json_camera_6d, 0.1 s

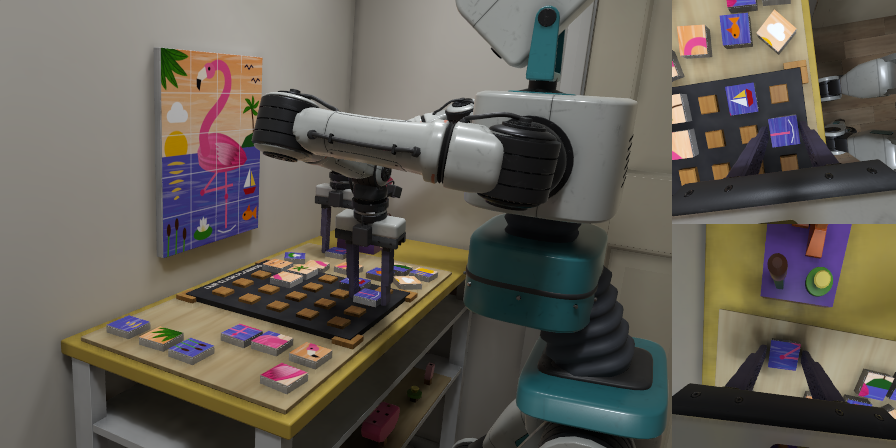R 7 68 1539, -5 97 24, 90 15 -42, 64. L 67 140 1192, 1 93 36, 88 16 -45, 58. Base. Camera 455, 6 -97 -24
{"right": {"position": [0.007, 0.068, 1.539], "rotation": [0.442, -0.189, 0.877, 0.895, 0.153, -0.419], "gripper": 0.064}, "left": {"position": [0.067, 0.140, 1.192], "rotation": [0.476, -0.323, 0.818, 0.879, 0.160, -0.448], "gripper": 0.058}, "base": [0.000, 0.000, 0.000]}

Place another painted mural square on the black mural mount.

{"right": {"position": [0.007, 0.067, 1.539], "rotation": [0.436, -0.189, 0.880, 0.898, 0.152, -0.413], "gripper": 0.046}, "left": {"position": [0.067, 0.144, 1.192], "rotation": [0.476, -0.325, 0.817, 0.879, 0.161, -0.448], "gripper": 0.064}, "base": [0.000, 0.000, 0.000]}
